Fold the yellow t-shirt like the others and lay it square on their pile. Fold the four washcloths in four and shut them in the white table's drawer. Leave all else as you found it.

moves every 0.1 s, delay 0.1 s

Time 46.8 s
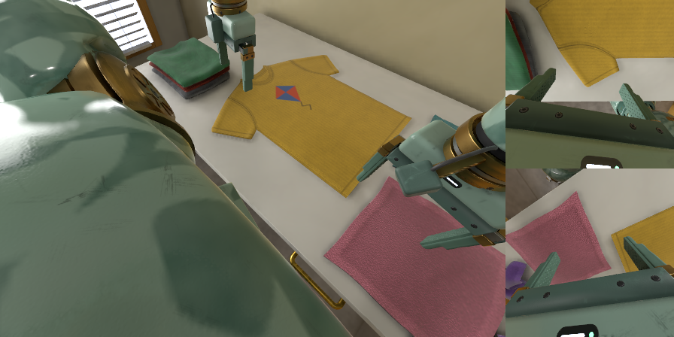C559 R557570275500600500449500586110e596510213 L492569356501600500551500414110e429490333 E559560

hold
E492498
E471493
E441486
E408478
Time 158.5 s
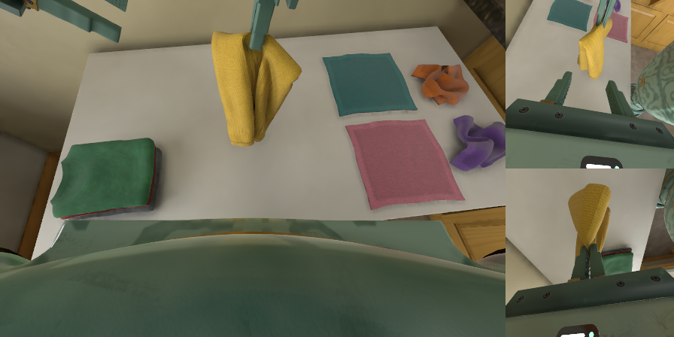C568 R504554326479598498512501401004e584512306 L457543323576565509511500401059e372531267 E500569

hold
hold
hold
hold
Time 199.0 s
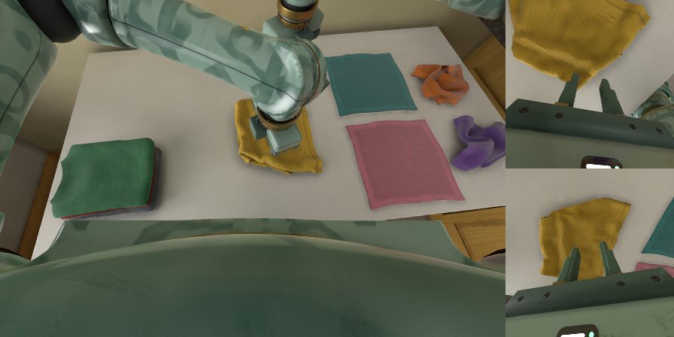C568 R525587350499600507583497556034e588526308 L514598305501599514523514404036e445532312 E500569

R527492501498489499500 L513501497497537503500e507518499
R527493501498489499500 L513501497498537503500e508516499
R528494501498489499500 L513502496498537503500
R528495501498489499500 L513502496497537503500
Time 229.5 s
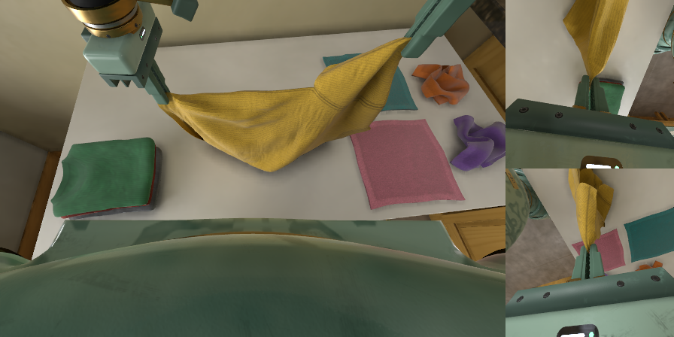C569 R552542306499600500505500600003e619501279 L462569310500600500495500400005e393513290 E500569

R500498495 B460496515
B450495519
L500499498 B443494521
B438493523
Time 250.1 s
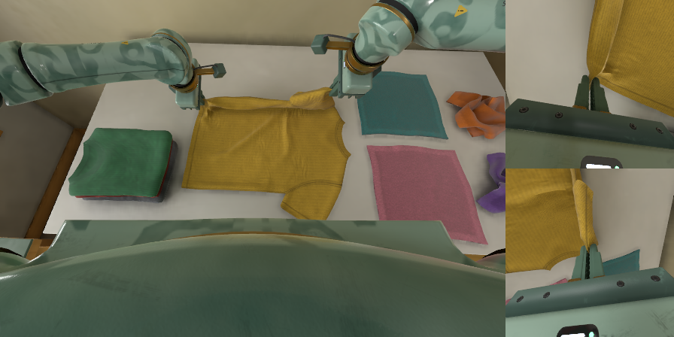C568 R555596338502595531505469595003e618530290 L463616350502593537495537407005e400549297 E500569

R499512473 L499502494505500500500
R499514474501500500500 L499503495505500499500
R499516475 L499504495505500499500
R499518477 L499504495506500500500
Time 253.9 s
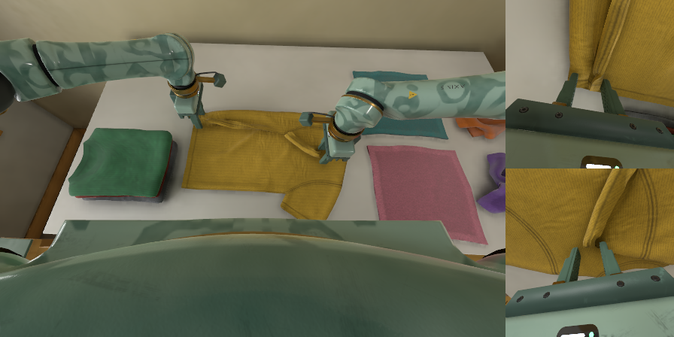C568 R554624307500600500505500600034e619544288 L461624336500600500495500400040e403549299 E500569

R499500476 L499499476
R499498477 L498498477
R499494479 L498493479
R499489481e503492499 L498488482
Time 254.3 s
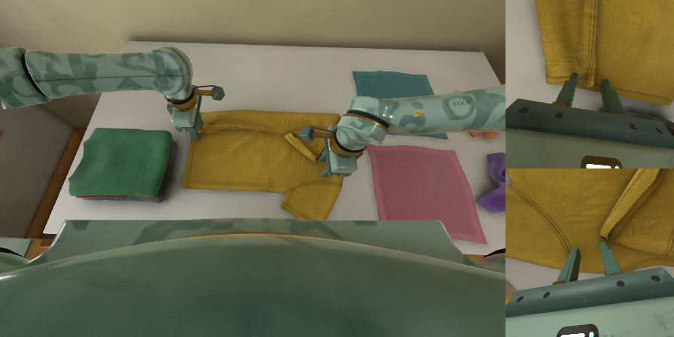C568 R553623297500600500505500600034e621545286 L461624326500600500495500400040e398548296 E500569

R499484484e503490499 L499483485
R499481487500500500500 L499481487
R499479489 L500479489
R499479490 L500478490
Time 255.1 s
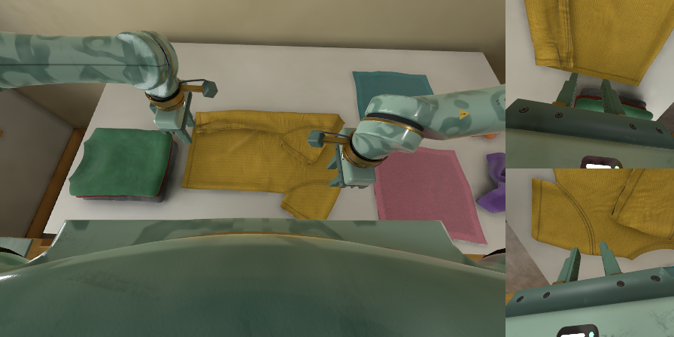C568 R553611289500600500505500600034e623539285 L460608317500600500495500400040e394539295 E500569

hold
hold
B499500500
B491502498
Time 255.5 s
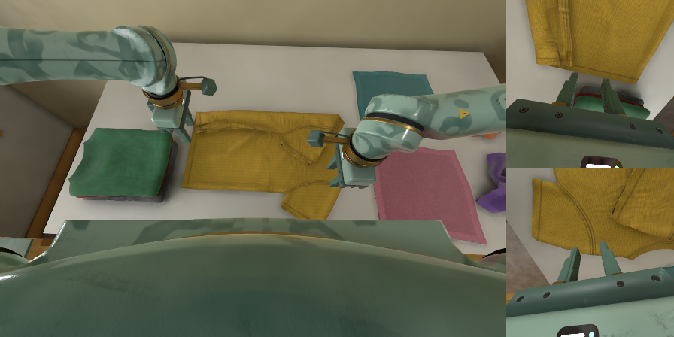C568 R553611289501600500505500600034e623539285 L460608317500600500495500400040e394539295 E500569

B476505494
B461508491
B453510489
B454511490
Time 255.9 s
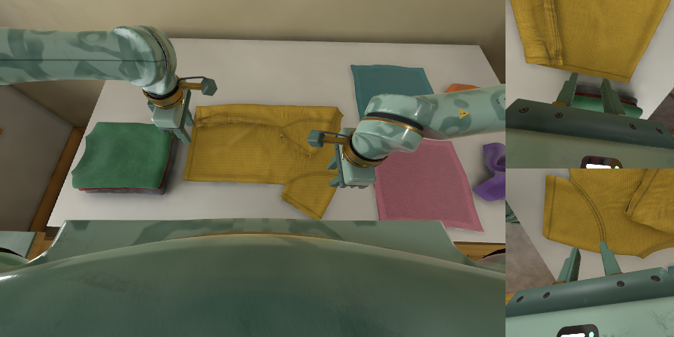C568 R553611289500600500505500600034e622539282 L460608317500600499495499400040e394539292 E500569

B462509491
B475505494
hold
L501500502
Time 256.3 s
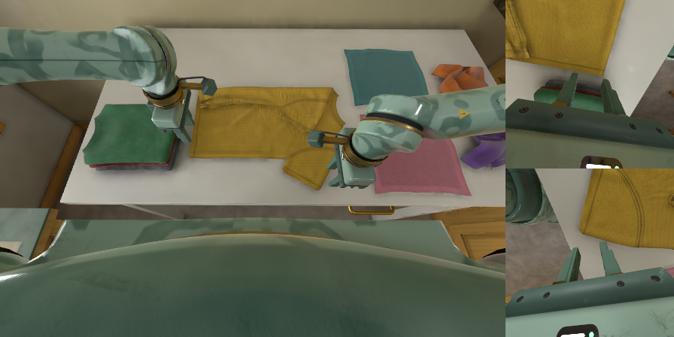C568 R553611289501600500505500600034e623539286 L460607317500600500495500400040e394539296 E500569

hold
hold
hold
R500499499
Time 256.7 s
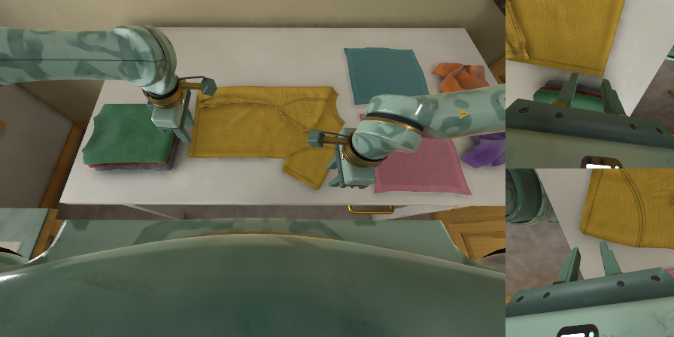C568 R553611289501600500505500600034e623539285 L460607317500600500495500400040e394539295 E500569

hold
hold
hold
R497505500500499500497 L500507497500499500492
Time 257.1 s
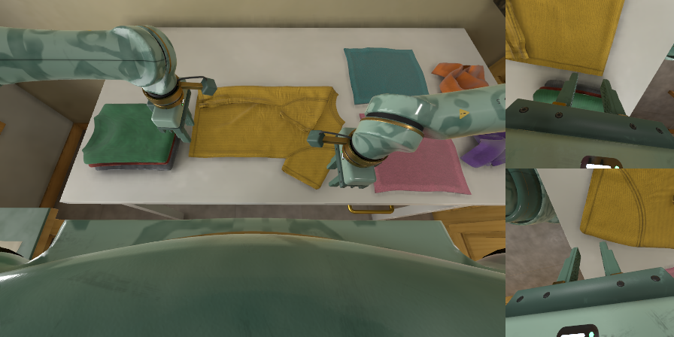C568 R553611289501600500505500600034e623539285 L460608317500600500495500400040e394539295 E500569

R493512501 L499515494
R490518501500498500500 L498524491500498500500
R488521501 L498528489500497500500
R490518501501498501500 L499524490
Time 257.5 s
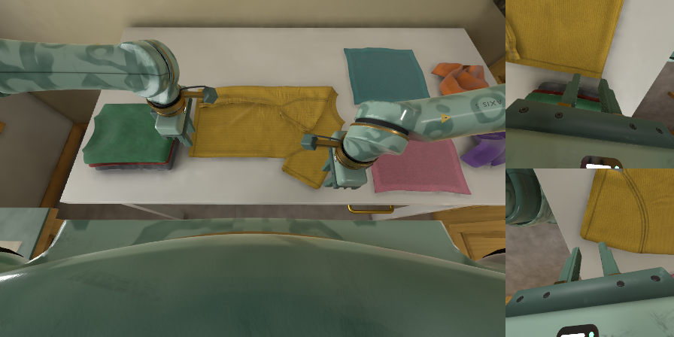C568 R550617289501600500503500600031e618544289 L460615314500600499497499400032e394544294 E500569

R493512501 L499516493501499500500
R496506500500499500500 L499508496501499500500
hold
hold
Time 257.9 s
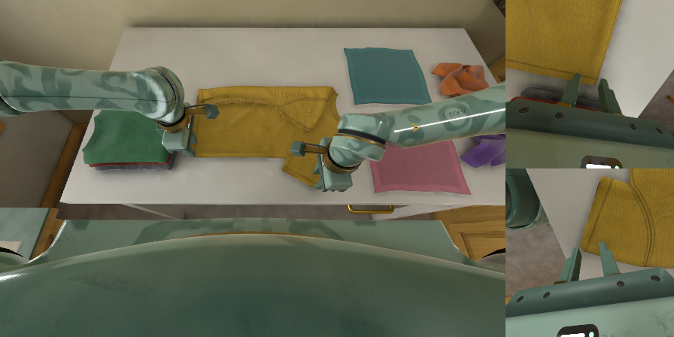C568 R547621290500600500501500600031e616546291 L459621312500600500499500400032e393547293 E500569

hold
R501503501 L500503501
R501507501 L499507502
R501509502 L498508502
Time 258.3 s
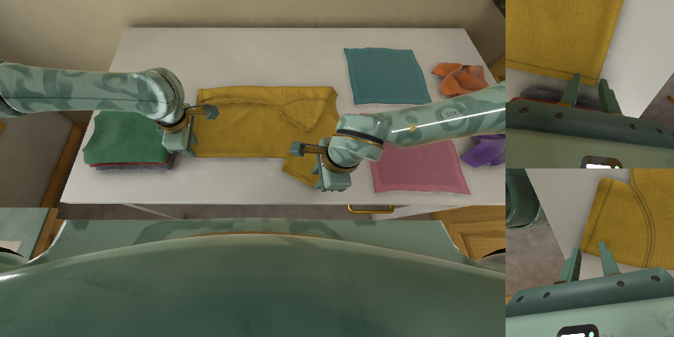C568 R547623290500600500501500600031e616547290 L459623313500600500499500400032e394548293 E500569

R501507501500500501500 L498507502
R501504500 L499504502
hold
R500500500 L500500500
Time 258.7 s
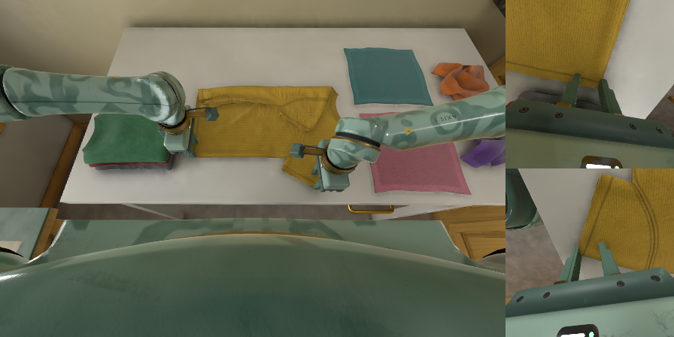C568 R547625290499600500501500600031e616548290 L459625313500600500499500400032e394549292 E500569

L500500499
hold
R500501500 L500501499
L500502500
R500502499 L500502500
R500502499 L500502500
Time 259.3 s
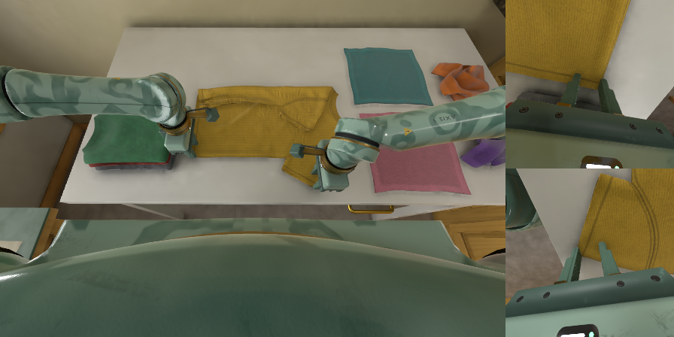C568 R547626290499600500501500600031e616548290 L459626313500600500499500400032e394550292 E500569

R500502500 L500502499
R500502500 L500502499
R500502499 L500502500
R500502499 L500502500
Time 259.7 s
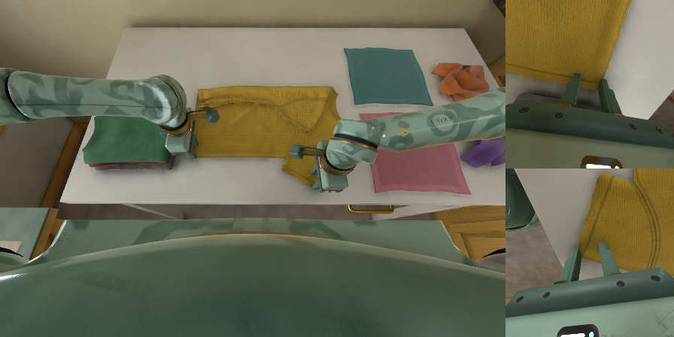C568 R547627290499600500501500600031e616549290 L459627313500600500499500400032e394550292 E500569

hold
hold
R500501500500500500490 L500501500499500500490
R500501500500500500490 L500501500499500500490
R500501499500500500490 L500501499500500500490
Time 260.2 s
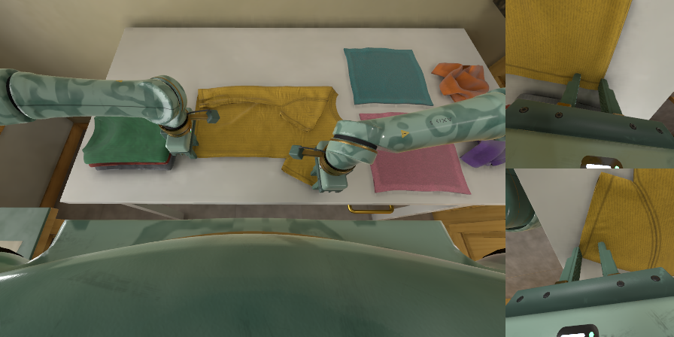C568 R547627291499600500501500600022e616549290 L459627314500600500499500400022e394550293 E500569

R500502499500500500490 L500501499500500500490
R500502499500500500494 L500502499500500500492
R500501499500500500494 L500502499500500500494
R500502499500500500494
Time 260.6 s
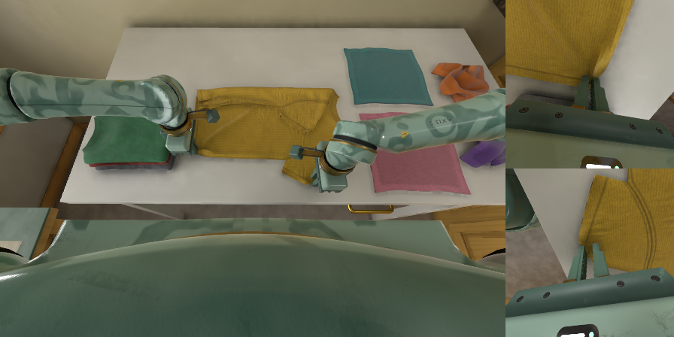C568 R547627291499600501501499600003e616549290 L459627314500600500499500400005e394550293 E500569

R501502500500500500495
hold
hold
hold
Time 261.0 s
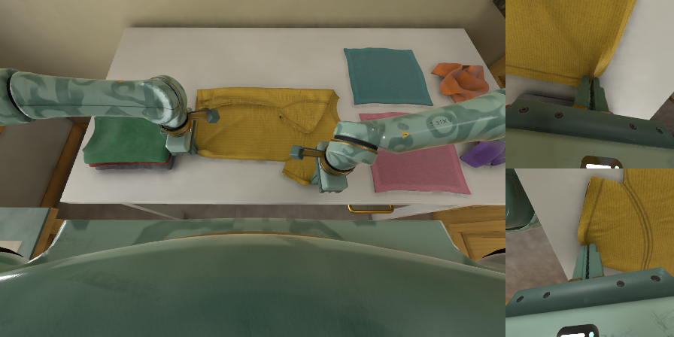C568 R547627291499600501500499600002e616549290 L459627314500600500499500400004e394550293 E500569

hold
hold
hold
hold
L500501499
hold
L500502499
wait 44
R500495500499501499500 L500500500
R500488502 L500497500
R500479505 L500494501499499500495
R500474508500500499500 L500491502
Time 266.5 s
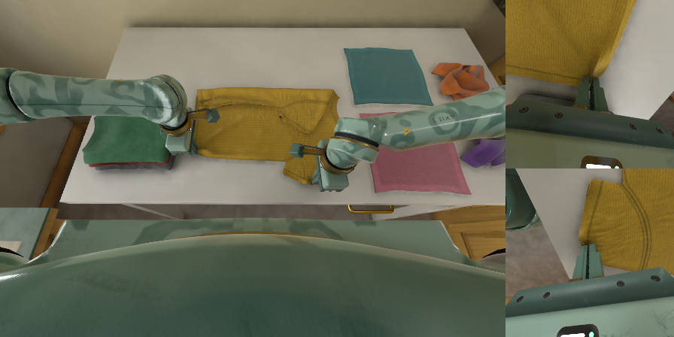C568 R547623291500600500501500600002e617546290 L459626313500600500499500400003e394549293 E500569

R500473512 L500490503
R500475516 L500490503
R500477519 L500490504
R500479521 L500491505
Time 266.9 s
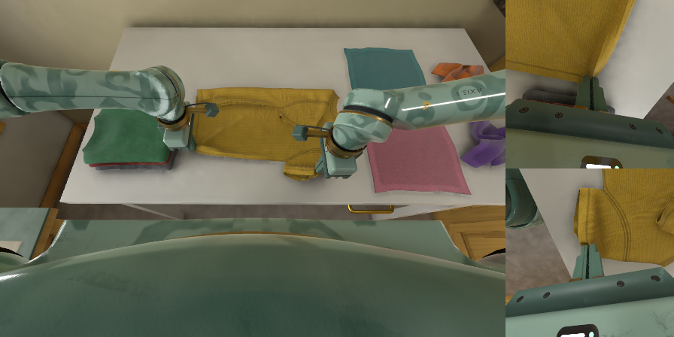C568 R547612297500600500501500600002e617539291 L459622315500600499500499400002e394547293 E500569

R500481524 L500492506
R500483525 L500493507
R500486526 L500494507
R500488527 L500494506
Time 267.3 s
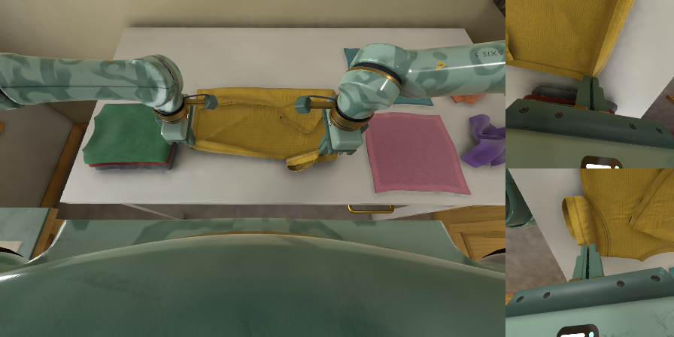C568 R547604307500600500501500600002e616534292 L459619318500600499500499400002e394545294 E500569

R500490529 L501495507
R500492529 L501495508
R500495529 L500496507
R500497530 L500497507
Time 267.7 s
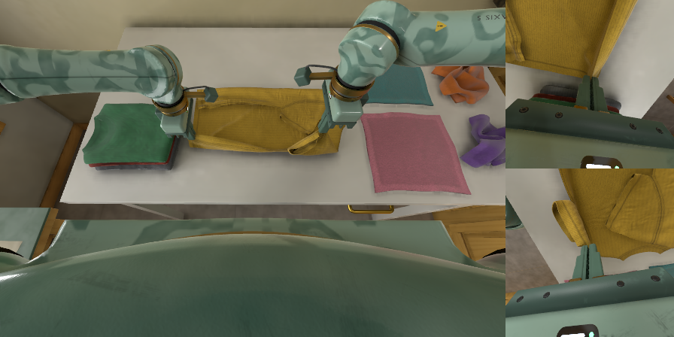C568 R547600319500600499501501600002e613532295 L459617321500600499500499400002e395544295 E500569

R500499530 L500499507
R500501530 L500499507
R501503529 L500500507
R501506529 L501500507
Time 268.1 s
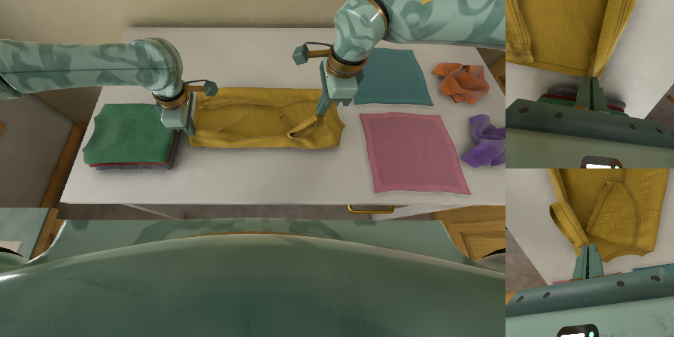C568 R547600332500600499501501600002e608532298 L459616324500600499500499400002e396544296 E500569

R500509528 L501502507
R500512527 L500503507
R500515525 L500503506
R500517524 L500504506
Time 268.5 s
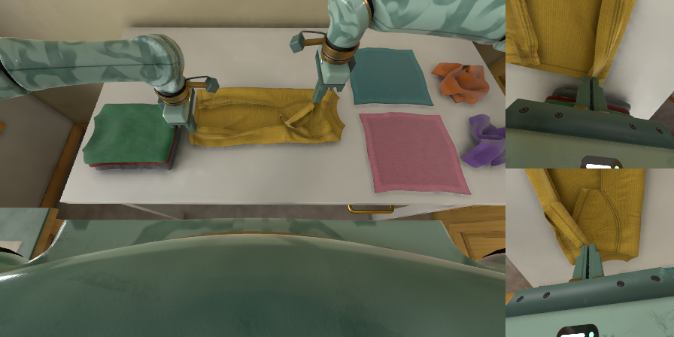C568 R547605344500600499501501600002e602535302 L459617327500600499500499400002e398545296 E500569

R500520521 L500506505
R501523518 L500507504
R500526514 L501508503
R500526509 L501508502
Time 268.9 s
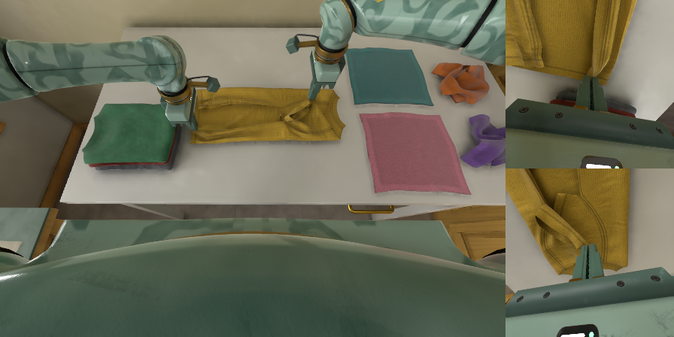C568 R548614353500600499501501600002e596540305 L459620330500600499500499400002e399547297 E500569

R500521505 L500507501
R500515502 L500504500
R500507500 L500502499
R500502499
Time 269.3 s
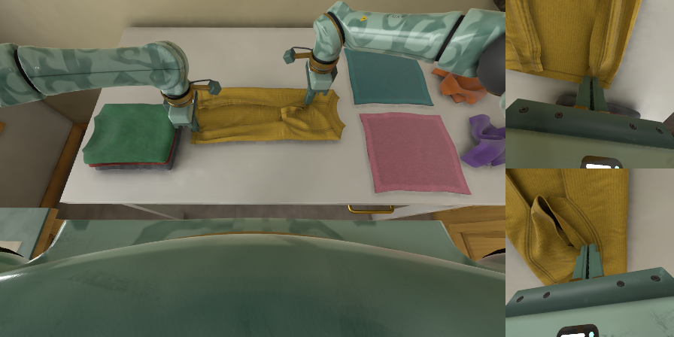C568 R548622355500600499501501600002e594545305 L459623330500600500500500400002e399548297 E500569

hold
hold
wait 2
R500499502 L500499505
R500499506 L500499510
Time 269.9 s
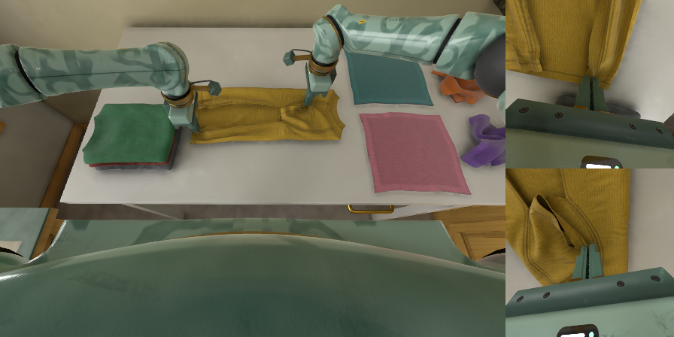C568 R548622356500600500501500600002e594545305 L459623331500600500500500400002e400548297 E500569

R500499509 L501499516500501499500
R499499510 L501500518
R500499508 L500500516
R500499506 L500499511
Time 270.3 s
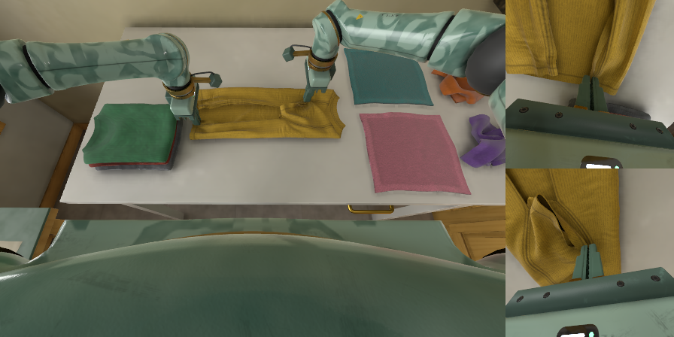C568 R548622360500600499501501600002e591545306 L459623338501600499499499400002e403549299 E500569

L500499505
L500499502
hold
hold
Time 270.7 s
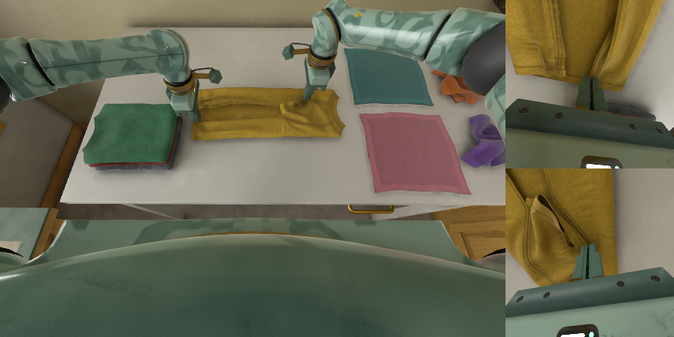C568 R547622360500600500501500600002e590545306 L459623340501600500499500400002e403549299 E500569

hold
R501501505502499500528 L501502503500500501528
R501502511504499500500 L501505509
R500502519506499500500 L501504515
R500500524507500500500 L500501518
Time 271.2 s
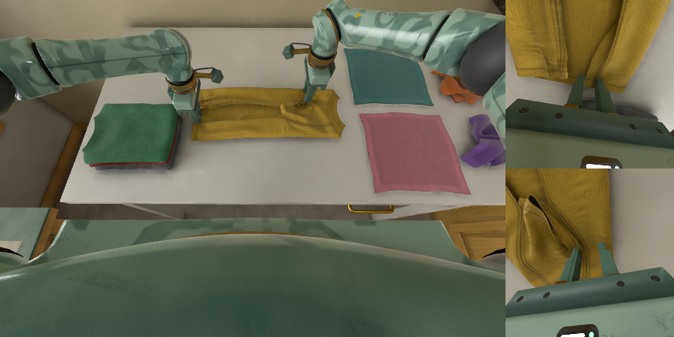C568 R548623364500600503500497600030e588546307 L459624342500600500499500400030e406550301 E500569

R499499526508500500500 L500499519
R500497525508500500500 L500497519
R500489518507500500500 L501489516
R500480511505500500500 L500480512
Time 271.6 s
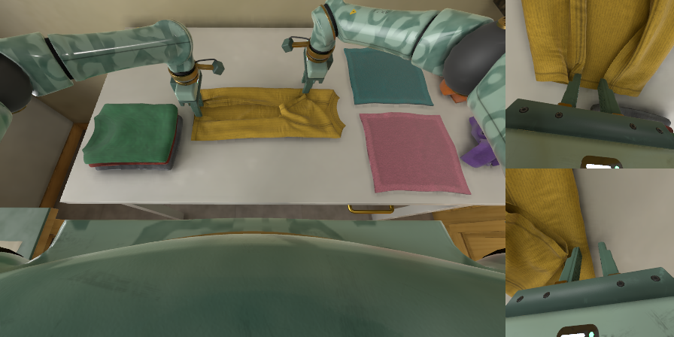C568 R548622374500599514500486599030e584546308 L459623351500600500499500400030e410549303 E500569

R500475504503500500500 L500475507
R500475500 L500475504
R500476498 L500475502
R500477497 L499475502
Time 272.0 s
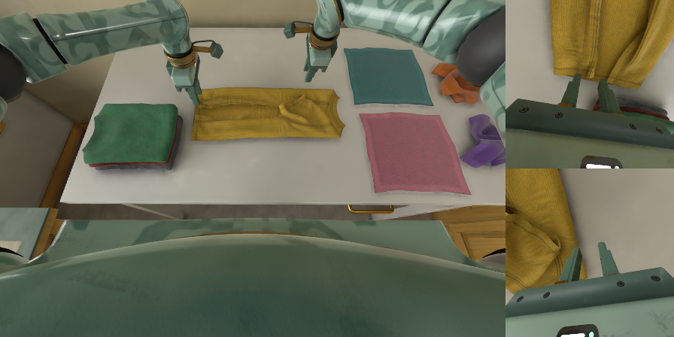C568 R548612376500598518500482598030e587540308 L460613354500600500499500400030e410544304 E500569

R500482496 L500480501
R500488496 L500485500
R500494498 L500493499
R500498499
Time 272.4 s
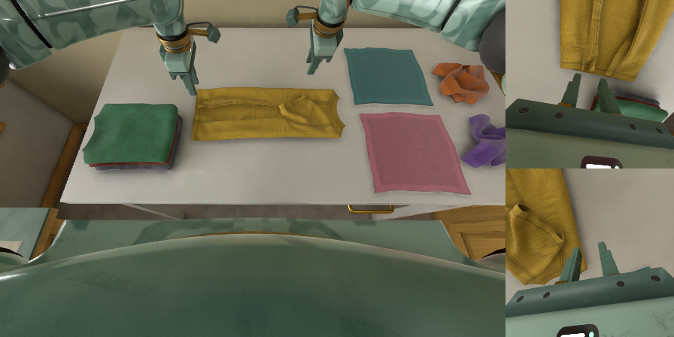C568 R548605375500598518500482598030e589537308 L459606354500600500499500400030e409541304 E500569

hold
L500499500
R500499499500501500504 L502499499500499500504
R501499498500504500500 L507499497500497500500
R503499497500508501500 L515499494501495499500
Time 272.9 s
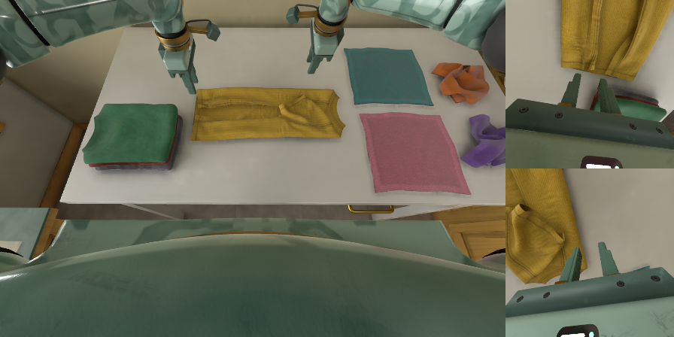C568 R548605375500598517502483598034e589537308 L460605354500600500500500400034e410540304 E500569

R505499495500513502500 L523498492502492498500
R505498493499517502500 L528498490502489498500
R505498493499518502500 L530498489501488498500
R505498493500518502500 L531498488501489498500
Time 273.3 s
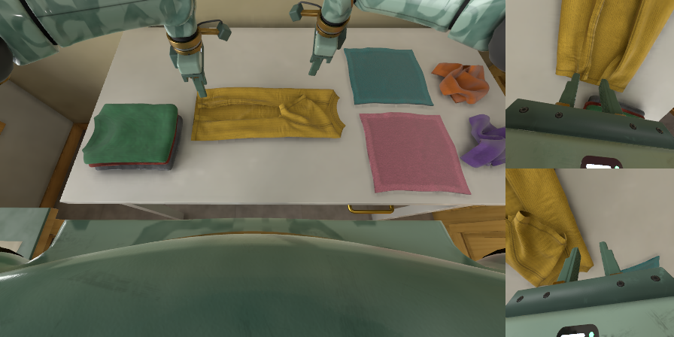C568 R549605373501599516522484596034e592537307 L470605351502600502513502401034e414540306 E500569

R506499493500518502500 L531498488502489498500
R506498493499518502500 L531498488502488497500e515494506
R506498493499518502500 L531498489501488497500
R505498493499518501500 L531498489501489498500
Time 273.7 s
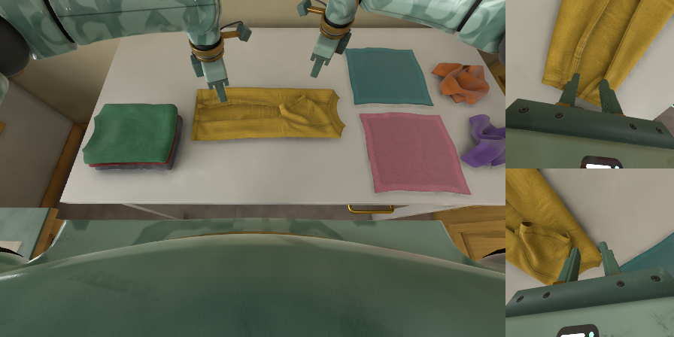C568 R552604370503599515547485587034e595537305 L483605346505600505530503405034e421538309 E500569

R505498493499518501500 L531498489502489498500
R505498493500518502500 L530498488502488497500
R505498493500519502500 L531498488501488497500
R506498493499518502500 L531498489501489498500
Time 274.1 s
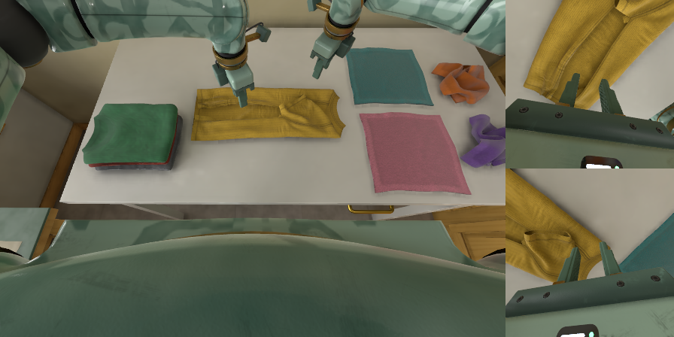C568 R554604367504599514569488571034e597537304 L497604341507599508547504412034e429536311 E500569

R506498493499518502500 L531498489502489498500
R505499493499518502500 L531498488502488497500
R505498493499518502500 L530497488502488497500
R505498493500518502500 L530498488501489497500
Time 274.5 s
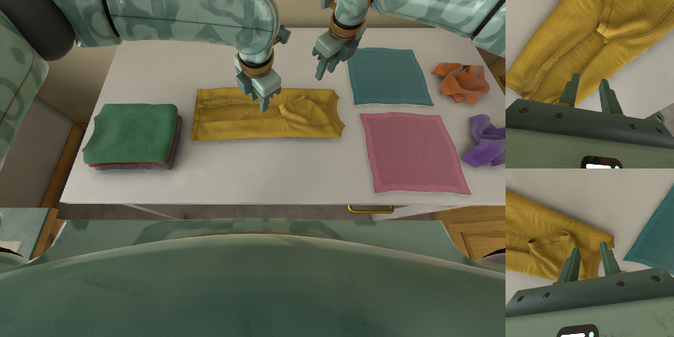C568 R556603365504599511586491550034e600537303 L510604337508599512561504421034e439535312 E500569

R505498493500518502500 L531498488501489498500
R505498493499518502500 L531498489502488498500
R505498493499518502500 L530498489502488497500
R505498493499518501500 L530498489502489497500
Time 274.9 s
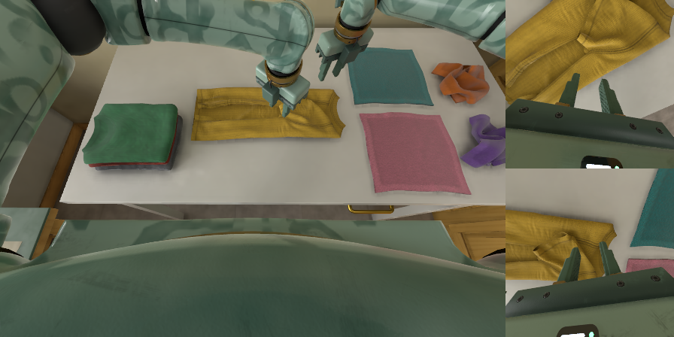C568 R559603362504600509597494525034e603538301 L523603333509598516574504433034e451533312 E500569

R505498493499518501500 L530498488501489498500
R505498493500518502500 L530498488501488498500
R505499493500518502500 L530498488502488497500
R505498493499518502500 L530498488502489497500
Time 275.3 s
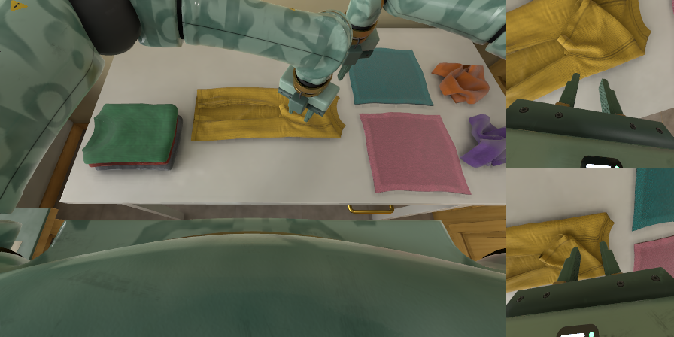C568 R561602359503600507600497498034e605539300 L536602328509598520585503447034e464532309 E500569

R505498493499518502500 L530498488501489498500
R505498493499518502500 L529498489501489498500
R504498494500514501500 L523498491502491498500
R502499496500510501500 L516498494501494498500
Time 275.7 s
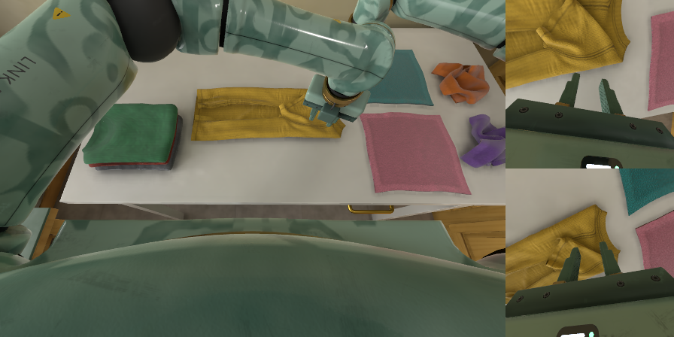C568 R563602356502600505596500472034e608539298 L548602324508597523592501462034e476532305 E500569

L507499497501497499500
hold
hold
R500499499 L500499499
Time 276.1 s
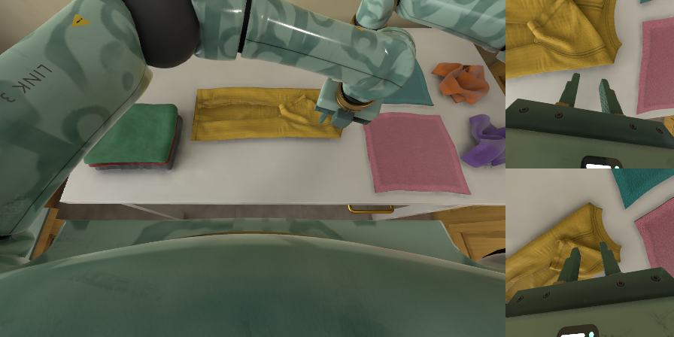C568 R563602356502600505594500466034e609540297 L551602323508597525594501466034e478532304 E500569

hold
hold
B500503503
B502513512
B503527526
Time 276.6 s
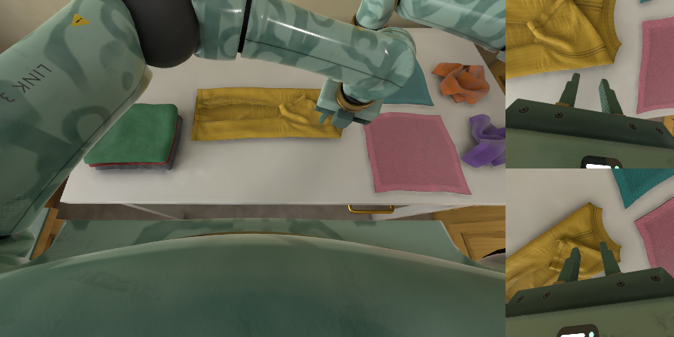C568 R563602356501600505594501466034e606540298 L551602323508597525594501466034e475532304 E500569

B504541538
B504551548
B504558554
B504561558
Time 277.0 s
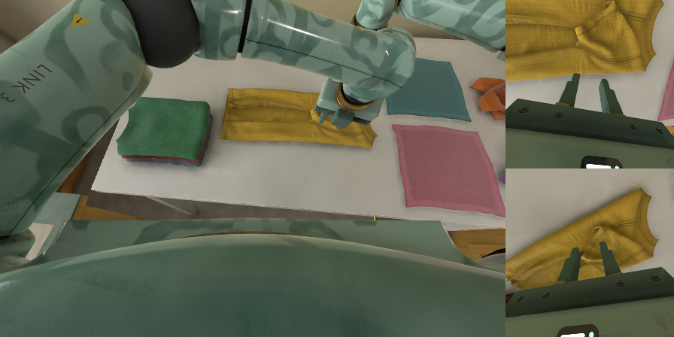C568 R563602355501600505594500466034e603540300 L551602323508597525594501466034e472531304 E500569

B504560557
B504555552
B504547544
B503535534
